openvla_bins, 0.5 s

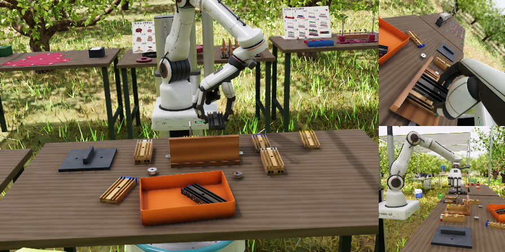R 95 -33 1596, 5 94 34, -100 5 2, 51, tips 21 32 176, 34 104 178, 9 104 177, -14 60 80, -31 60 72. Base. Camera 667, -5 -94 -34

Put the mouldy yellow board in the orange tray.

127 114 123 128 128 128 67 128 128 128 128 128 128 128 128 128 128 128 128 128 128 128 128 128 128
